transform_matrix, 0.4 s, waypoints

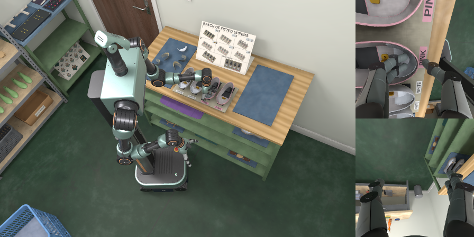R 362 -254 200, 37 0 -93, 26 96 10, 126, tips 0 -75 146, 12 74 147, -12 74 147. L 452 230 44, -6 -10 -99, -50 -86 12, 29, tips 0 24 146, 12 -22 147, -12 -23 147. Base. Camera 496 -884 1726, -13 49 -86, 99 2 -14
right matrix: -0.894 0.259 0.367 0.362 0.277 0.961 -0.003 -0.254 -0.353 0.099 -0.930 0.200; gripper: 0.126; thumb: 0.000 -0.075 0.146; index: 0.012 0.074 0.147; middle: -0.012 0.074 0.147
left matrix: 0.867 -0.495 -0.059 0.452 -0.499 -0.861 -0.100 0.230 -0.001 0.116 -0.993 0.044; gripper: 0.029; thumb: 0.000 0.024 0.146; index: 0.012 -0.022 0.147; middle: -0.012 -0.023 0.147
base: 0.000 0.000 0.000

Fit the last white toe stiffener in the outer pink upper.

right matrix: -0.893 0.259 0.367 0.362 0.277 0.961 -0.003 -0.254 -0.354 0.099 -0.930 0.200
left matrix: 0.871 -0.488 -0.064 0.452 -0.492 -0.866 -0.095 0.239 -0.009 0.114 -0.993 0.085; gripper: 0.018; thumb: 0.000 0.015 0.143; index: 0.012 -0.015 0.146; middle: -0.012 -0.016 0.146
